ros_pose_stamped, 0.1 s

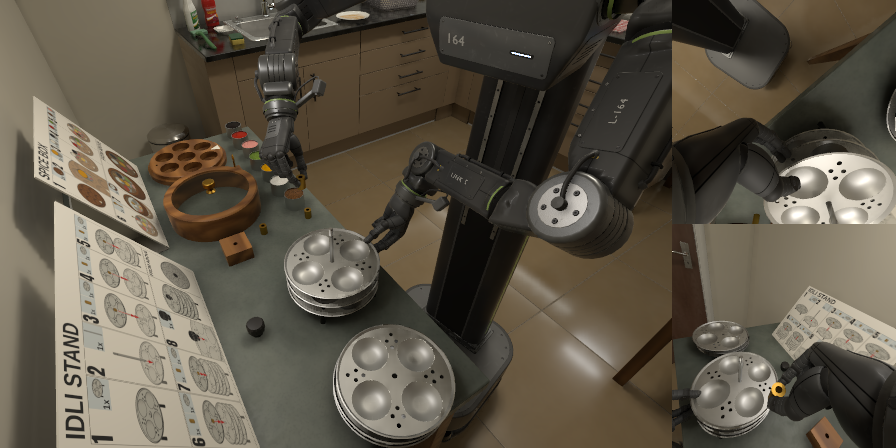R 397 -188 219, -14 38 -91, 94 35 0, 7, tips 13 24 105, 13 49 105, 6 38 52, -9 36 47, -18 35 43. L 324 -61 82, 91 -23 -33, 35 6 93, 24, tips 11 -20 104, 17 -57 105, 6 -57 105, -8 -32 52, -18 -34 46. Base. Camera 746 297 632, -50 -55 -67, -72 69 -2
right_pose: {position: {x: 0.3970, y: -0.1884, z: 0.2186}, orientation: {x: -0.559, y: -0.803, z: -0.119, w: 0.170}}
right_gripper: {position: 0.0070}
right_thumb: {thumb_x: 0.0132, thumb_y: 0.0238, thumb_z: 0.1048}
right_index: {index_x: 0.0132, index_y: 0.0488, index_z: 0.1055}
right_middle: {middle_x: 0.0057, middle_y: 0.0382, middle_z: 0.0523}
right_ring: {ring_x: -0.0086, ring_y: 0.0362, ring_z: 0.0473}
right_little: {little_x: -0.0184, little_y: 0.0352, little_z: 0.0426}
left_pose: {position: {x: 0.3244, y: -0.0608, z: 0.0824}, orientation: {x: 0.607, y: 0.546, z: 0.323, w: 0.479}}
left_gripper: {position: 0.0243}
left_thumb: {thumb_x: 0.0114, thumb_y: -0.0203, thumb_z: 0.1043}
left_index: {index_x: 0.0171, index_y: -0.0568, index_z: 0.1049}
left_middle: {middle_x: 0.0063, middle_y: -0.0575, middle_z: 0.1049}
left_ring: {ring_x: -0.0084, ring_y: -0.0322, ring_z: 0.0523}
left_little: {little_x: -0.0183, little_y: -0.0338, little_z: 0.0464}
base: {forward: 0.0000, left: 0.0000, turn_left: 0.000}

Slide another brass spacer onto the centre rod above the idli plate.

right_pose: {position: {x: 0.4036, y: -0.1533, z: 0.2220}, orientation: {x: -0.559, y: -0.803, z: -0.121, w: 0.170}}
right_gripper: {position: 0.0000}
right_thumb: {thumb_x: 0.0148, thumb_y: 0.0369, thumb_z: 0.1015}
right_index: {index_x: 0.0157, index_y: 0.0363, index_z: 0.1008}
right_ring: {ring_x: -0.0089, ring_y: 0.0355, ring_z: 0.0472}
right_little: {little_x: -0.0181, little_y: 0.0352, little_z: 0.0425}
left_pose: {position: {x: 0.3027, y: -0.0478, z: 0.0854}, orientation: {x: 0.612, y: 0.557, z: 0.315, w: 0.464}}
left_gripper: {position: 0.0260}
left_thumb: {thumb_x: 0.0115, thumb_y: -0.0196, thumb_z: 0.1045}
left_index: {index_x: 0.0191, index_y: -0.0581, index_z: 0.1050}
left_middle: {middle_x: 0.0053, middle_y: -0.0589, middle_z: 0.1044}
left_ring: {ring_x: -0.0084, ring_y: -0.0325, ring_z: 0.0530}
left_little: {little_x: -0.0173, little_y: -0.0328, little_z: 0.0494}
base: {forward: -0.0002, left: -0.0001, turn_left: 0.000}
